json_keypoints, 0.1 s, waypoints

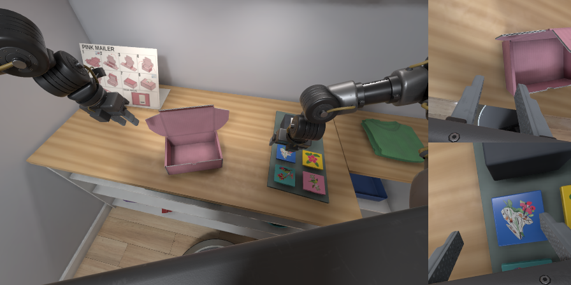R 474 -369 88, 35 -15 -93, -40 -92 0, 95. L 551 195 250, 20 -26 -94, -34 -92 18, 39. Head -10 53. Camera 124 -14 646, 59 -10 -80, -17 -98 0
{"right": {"points": [432.6, -351.1, 198.9, 497.2, -315.9, 88.0, 451.0, -421.4, 87.5]}, "left": {"points": [526.6, 226.2, 363.4, 540.9, 167.4, 255.7, 560.8, 222.2, 244.7]}, "head": [-0.174, 0.924]}

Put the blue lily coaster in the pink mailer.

{"right": {"points": [427.0, -375.5, 191.4, 493.4, -345.0, 80.1, 440.9, -447.5, 80.4]}, "left": {"points": [527.1, 226.2, 363.0, 541.1, 168.5, 254.6, 561.7, 223.1, 244.4]}, "head": [-0.168, 0.924]}
